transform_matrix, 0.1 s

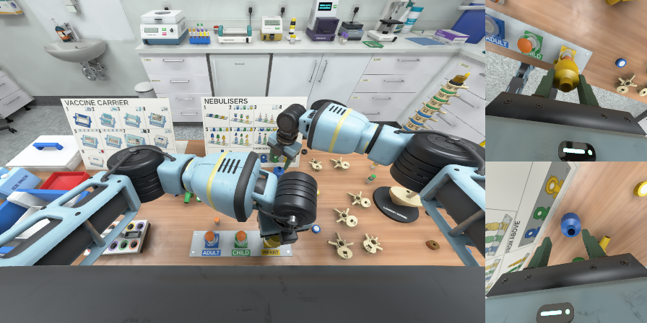R 581 -145 91, 0 2 -100, -69 -72 -1, 59. L 298 -92 128, 0 0 -100, 14 -99 0, 43. Base. Head 0 50. Camera 169 0 592, 64 0 -77, 0 -100 0
right matrix: 0.724 -0.690 0.003 0.581 -0.690 -0.724 0.016 -0.145 -0.009 -0.013 -1.000 0.091; gripper: 0.059
left matrix: 0.990 0.142 -0.004 0.298 0.142 -0.990 -0.003 -0.092 -0.004 0.002 -1.000 0.128; gripper: 0.043
base: 0.000 0.000 0.000
head: 0.000 0.879

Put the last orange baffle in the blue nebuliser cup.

right matrix: 0.724 -0.690 0.003 0.581 -0.690 -0.724 0.015 -0.145 -0.009 -0.013 -1.000 0.091
left matrix: 0.990 0.142 -0.004 0.305 0.142 -0.990 -0.003 -0.091 -0.005 0.002 -1.000 0.120; gripper: 0.034
